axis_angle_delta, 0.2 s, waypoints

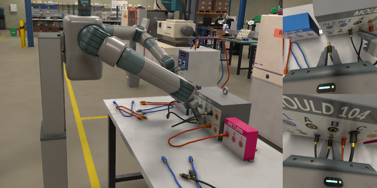R 725 -26 910, 50 0 -87, 0 -100 0, 17. L 658 163 988, 34 0 -94, 1 -100 0, 17. Base. Camera -98 -1466 1544, 28 92 -28, 96 -29 3

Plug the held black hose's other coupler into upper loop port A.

right position: 0.9 0.0 0.0; rotation: -0.07 -0.93 0.36 0.4; gripper: 0.0
left position: 0.0 0.0 0.0; rotation: -0.11 0.62 -0.77 0.3; gripper: 0.0
base: 0.0 0.0 0.0
